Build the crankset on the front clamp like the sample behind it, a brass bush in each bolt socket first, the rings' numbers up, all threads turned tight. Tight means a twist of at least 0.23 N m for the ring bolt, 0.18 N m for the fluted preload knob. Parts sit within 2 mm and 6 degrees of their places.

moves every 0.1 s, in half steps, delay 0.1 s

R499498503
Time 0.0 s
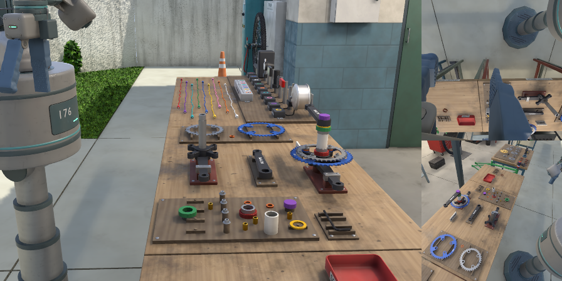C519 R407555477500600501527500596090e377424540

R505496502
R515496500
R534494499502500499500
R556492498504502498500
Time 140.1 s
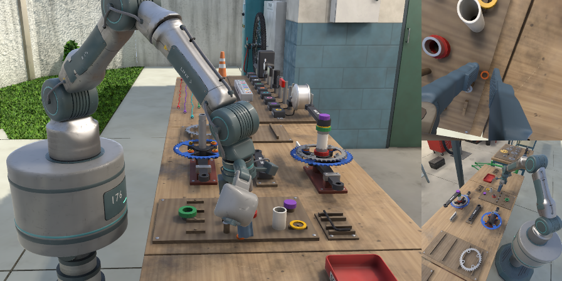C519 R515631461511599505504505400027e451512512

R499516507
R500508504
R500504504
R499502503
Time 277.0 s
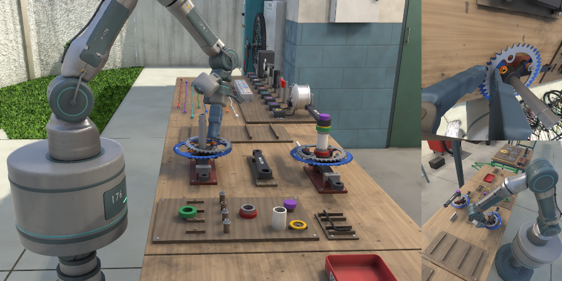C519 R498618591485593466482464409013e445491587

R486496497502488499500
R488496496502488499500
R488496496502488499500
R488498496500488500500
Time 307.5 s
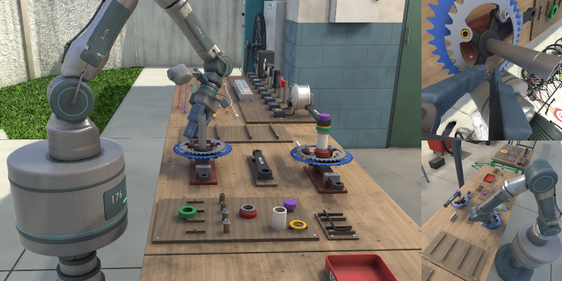C519 R479614581462579452452439437014e445491588

R497502499
hold
hold
R497498499
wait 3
R497500499500500500510
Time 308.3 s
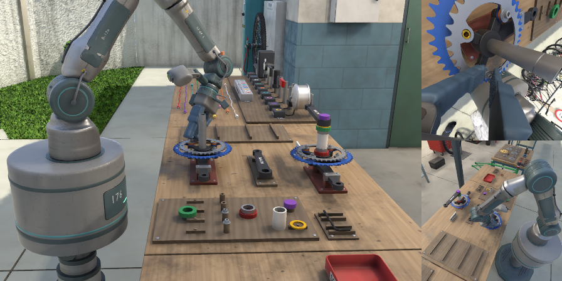C519 R479614582462579452451439437014e445492588

R497500499500500500504
R497498499
hold
hold
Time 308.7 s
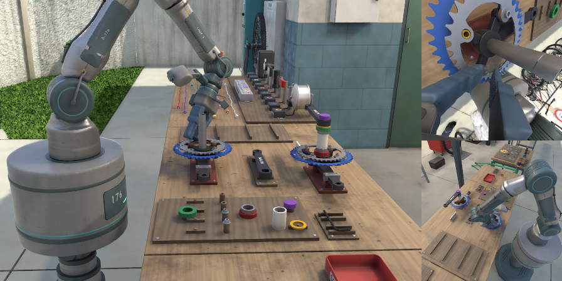C519 R479615582462579452452439437017e446492588

hold
R497498497511500491500
R498498496525500481500
R501500491540500470500
R504502490547500463506
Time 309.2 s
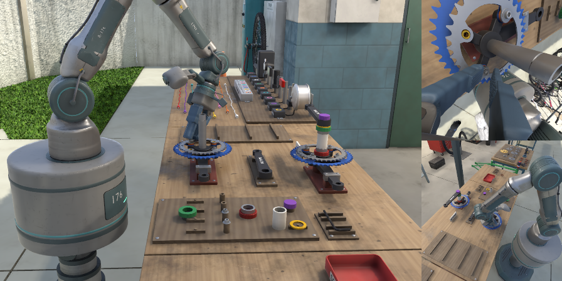C519 R479615581470587462447451431018e441488585

R506504489549500462500
R507504491546500466500
R508504492532500474500
R507502495519502483500
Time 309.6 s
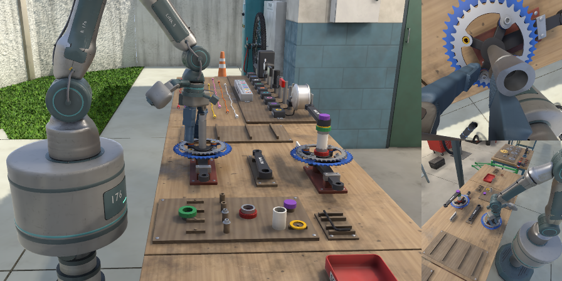C519 R481616579492599491439488421024e425480573

R507502506508500492500
R505500517
R479500533500500500500
R455498543
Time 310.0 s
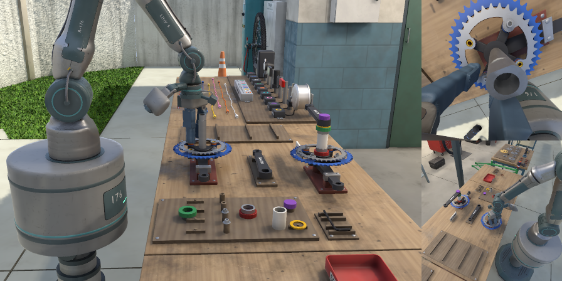C519 R482617580499600500439499421024e422479571

R458498530
R479498502
R516498472
R543498458
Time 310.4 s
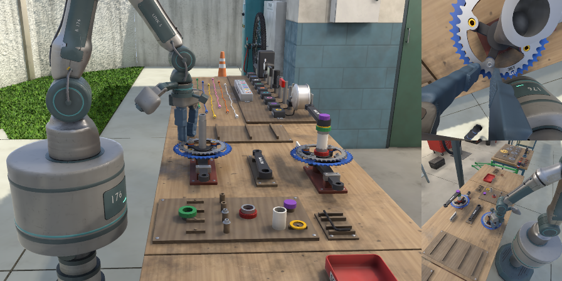C519 R475617585500600499438500421024e418478572

R541500479
R516500508
R478496531
R455496543
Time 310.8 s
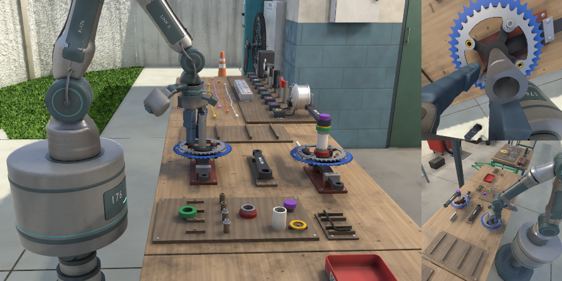C519 R482617580499600500439499421024e423479571

R458496530
R479496502
R516498472
R542500461
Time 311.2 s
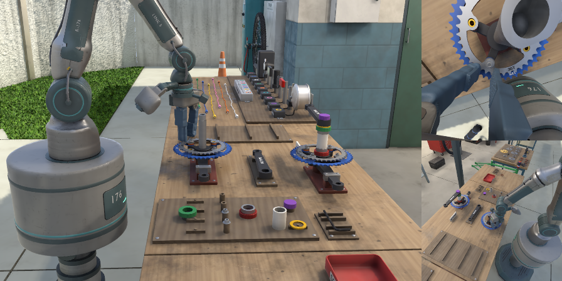C519 R476617584500600499438500421024e418478572

R541500479
R516498508
R476496532
R453496543
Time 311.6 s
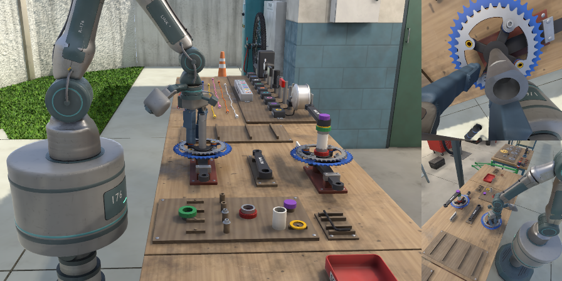C519 R482617580499600500439499421024e423479571

R458496530
R481496501
R516498472
R541498459
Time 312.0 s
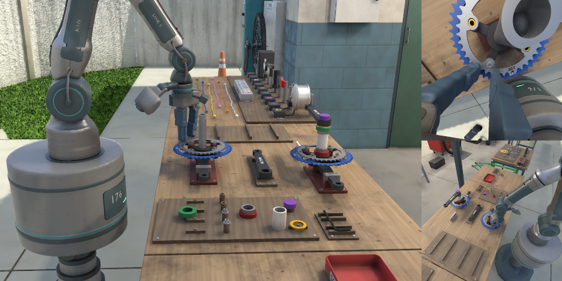C519 R476617584500600500438500421024e418478572

R541500479
R516498508
R479496533
R454496545
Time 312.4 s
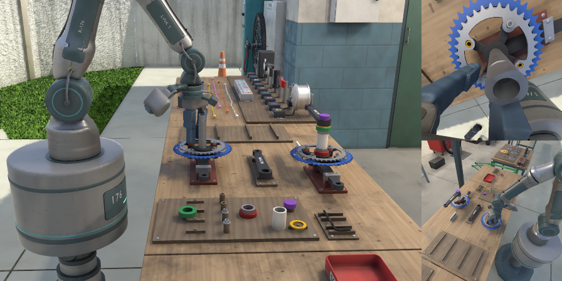C519 R482618580499600500439499421024e423479571

R458496530
R481496501
R516498472
R542498461
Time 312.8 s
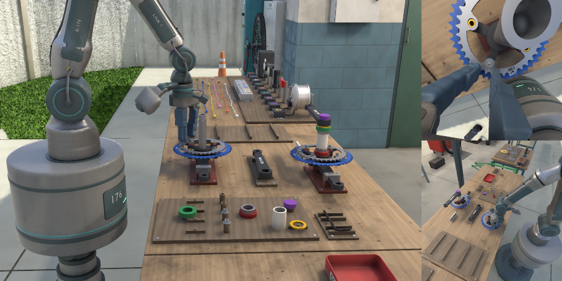C519 R476617584500600500438500421024e418478572

R541498479
R516498508
R476498532
R454498545
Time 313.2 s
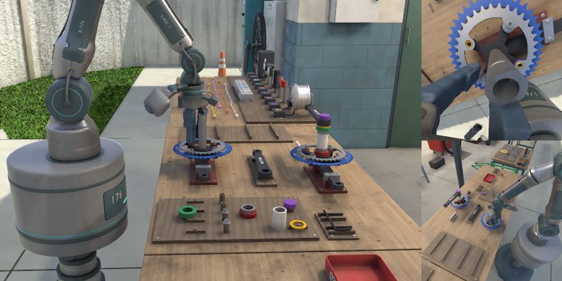C519 R482617580499600500439499421024e423479571

R462498540
hold
hold
hold
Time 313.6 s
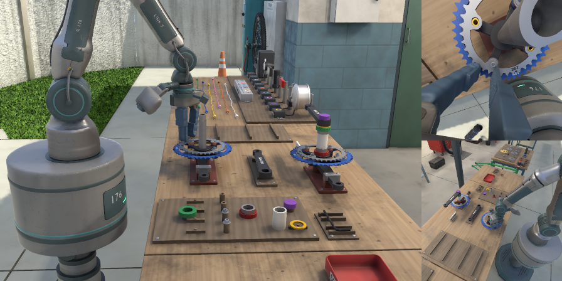C519 R476617586500600499438499421024e419478572

R494496492
R495498483
R517498467
R542498461
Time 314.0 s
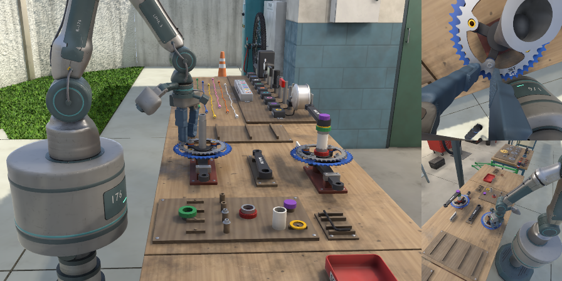C519 R476617584500600500438500421024e418478572

R541498479
R518498506
R476498532
R454498545
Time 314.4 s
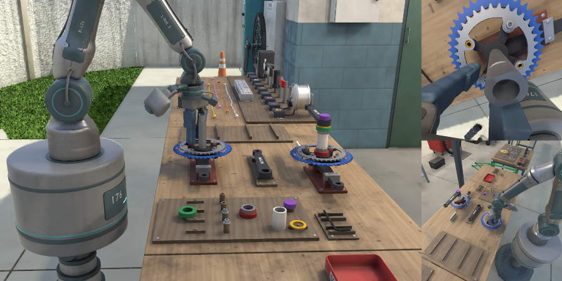C519 R482618580499600500439499421024e423479571

R458496530
R482496503
R517498473
R542500461
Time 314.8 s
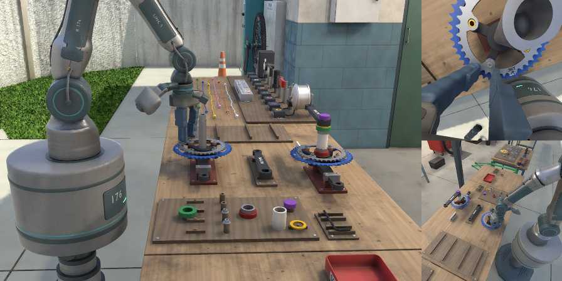C519 R476617584500600500438500421024e418478572

R540498477
R516498506
R476496532
R454496545
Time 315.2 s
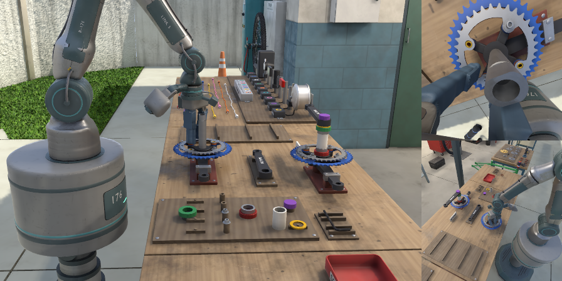C519 R482618580499600500439499421024e423479571

R458496530
R482496503
R517498473
R542498461
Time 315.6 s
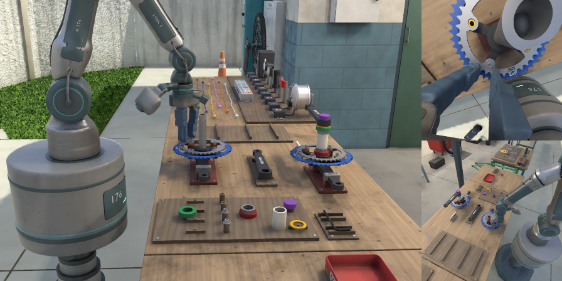C519 R476617584500600500438500421024e418478572

R541498479
R516498506
R476498532
R450500542
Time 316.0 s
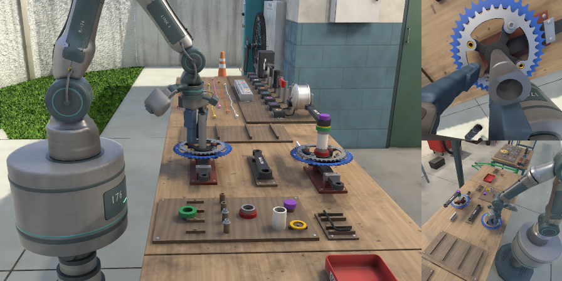C519 R482617581499600500438500421024e423479571

R452498526
R476498499
R516498470
R543500458
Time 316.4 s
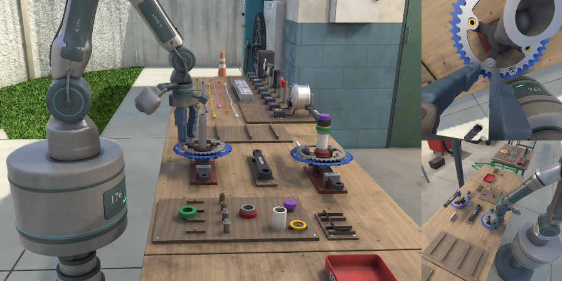C519 R476617584500600500438500421024e418478572

R543498478
R518498508
R479496533
R454496545
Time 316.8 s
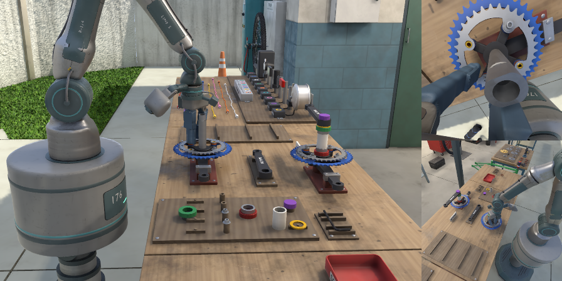C519 R482618580499600500439499421024e423479571

R454496534
R475498508
R515500474
R543498458
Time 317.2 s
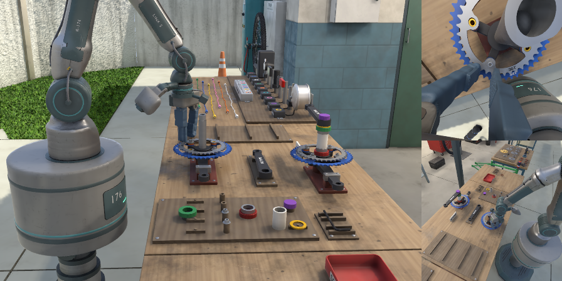C519 R476617585500600499439500421024e418478572

R540498477
R516498508
R479496533
R454496545
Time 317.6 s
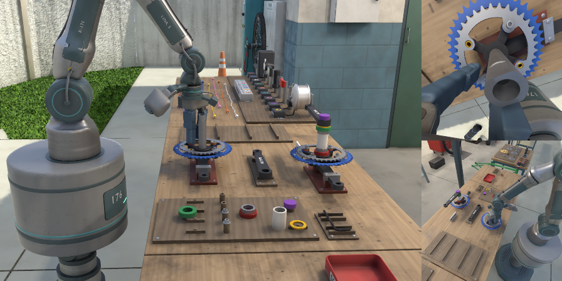C519 R482618580499600500439499421024e423479571

R454498536
R470500510
R490498491
hold
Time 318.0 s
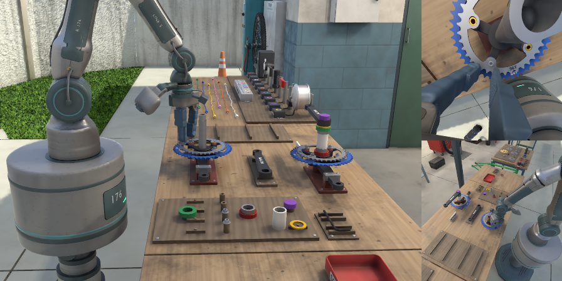C519 R475618585500600499439499421024e418478572

hold
R496498500
R496496500
R497482499
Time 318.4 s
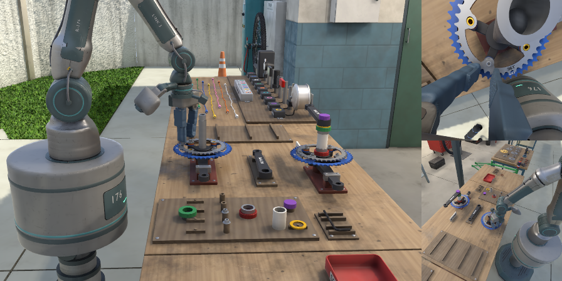C519 R475617584500600500438500421024e418478571

R498468494
R490474476498500501500
R482490451495502504503
R474500416492504506500
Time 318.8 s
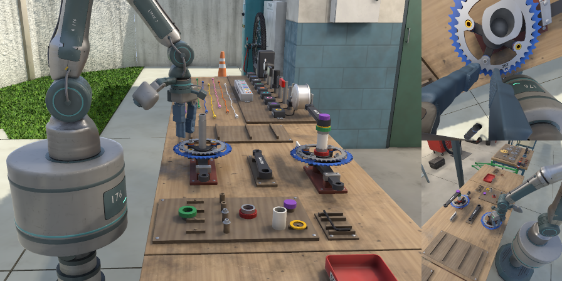C519 R474613582499600500439499421024e413477570

R466502388489504509500
R459502376487506510500
R458502372485506511500
R458500372485504511500
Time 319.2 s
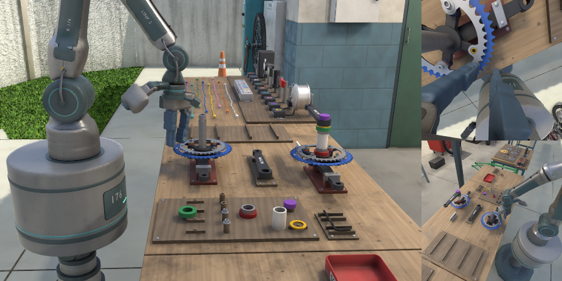C519 R467614558492599493436490424027e411476566

R460500372485504511500
R468500370483504511500
R478500370483504511500
R500500370482506514500
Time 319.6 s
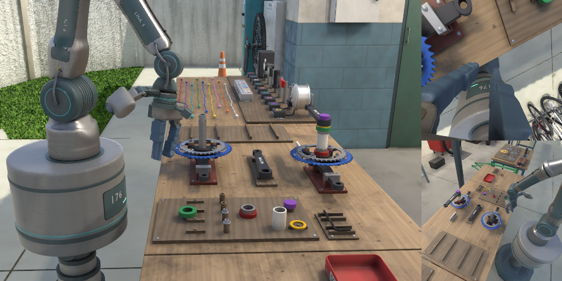C519 R460614535485598486435480427027e412477561

R523500373482506514500
R553500383482504514500
R573500394483504511500
R586500404485504511500
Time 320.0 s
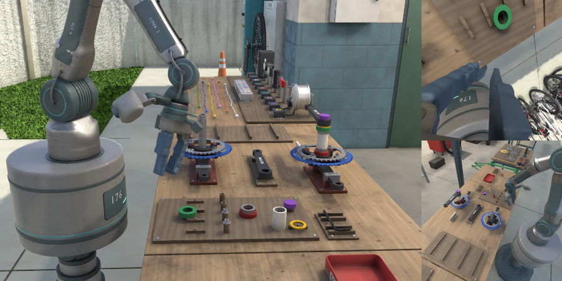C519 R466615506474593476435465432027e425481551

R592500410485504511500
R596500412485504511500
R596500414485504511500
R595500415487504510500
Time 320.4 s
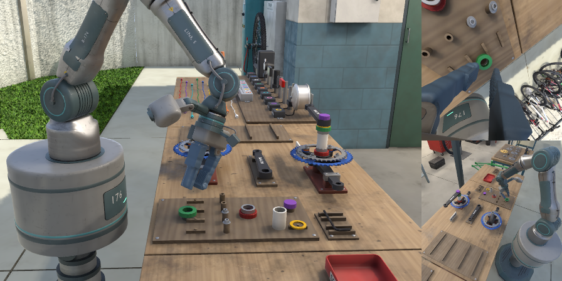C519 R485615487465588469437453438027e443491541

R590504419487504510500
R572522438490502506500
R551538457491500504500
R528540478
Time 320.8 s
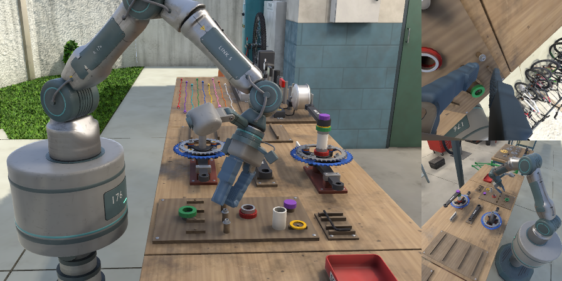C519 R501619471458583464439445443027e459506532

R510532494
R501516502
hold
R501498502500500500500
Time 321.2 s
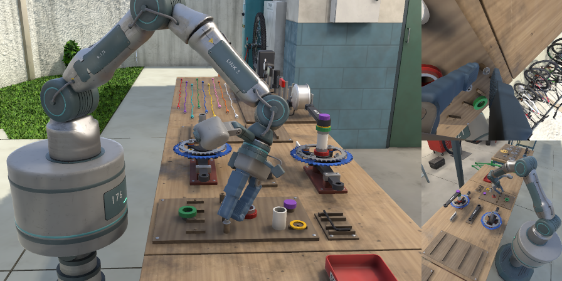C519 R503625469458582463439443444027e464512529

hold
hold
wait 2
R500496504
hold
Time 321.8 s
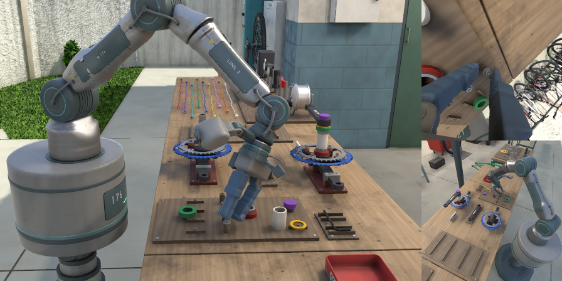C519 R504625469457582463439443444027e464513529

R498496505
R497498503
hold
hold
hold
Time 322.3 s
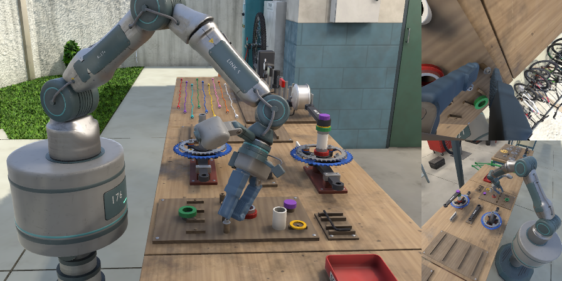C519 R504625470458582463439443444027e464512529

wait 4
R497502499500500500494
R495506498
R492510497
R492512497
R495512498
